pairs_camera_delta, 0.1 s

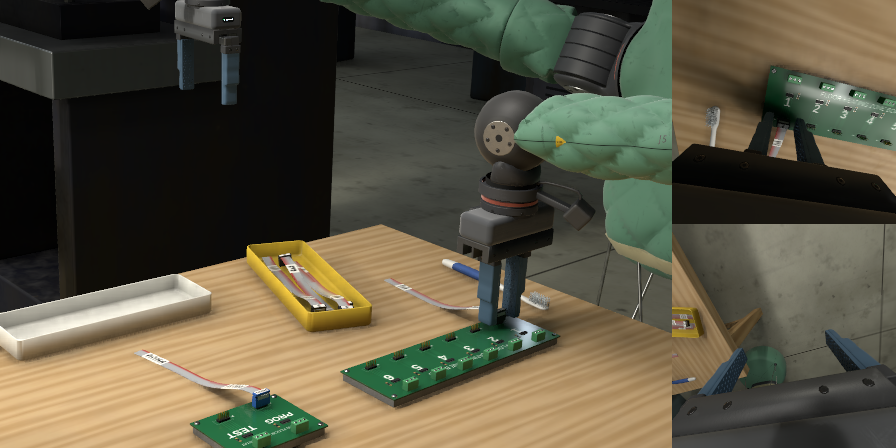R -186 -197 1624, -4 95 31, -60 -27 76, 110. L 187 97 1279, -4 95 31, -75 18 -64, 30. Camera 511, 4 -95 -31

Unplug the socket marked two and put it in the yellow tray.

R: position x=+0 y=+0 z=+0 rotation rx=+0.0 ry=+0.0 rz=-0.1 | L: position x=+0 y=+0 z=+0 grip=-30
